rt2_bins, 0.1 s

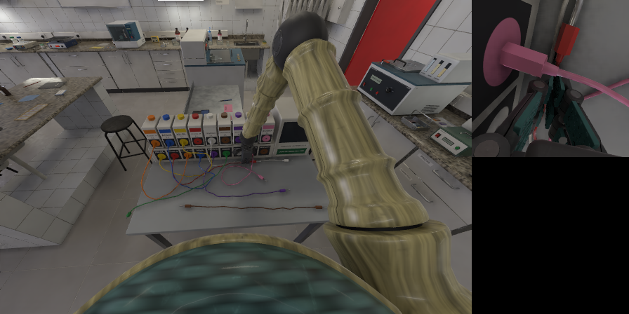R 779 -110 22, 15 0 -99, -99 1 -15, 4. Camera 129 -6 777, 67 -5 -74, -7 -100 0

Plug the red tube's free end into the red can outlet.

0 128 128 128 128 128 128 255
